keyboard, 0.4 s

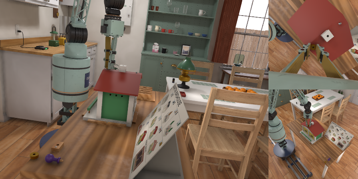R -118 219 1195, 0 100 0, 58 0 -82, 27. Base. Camera 496, 3 28 96, 99 -11 0

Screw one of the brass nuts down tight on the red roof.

> a1 w1 e35 x6
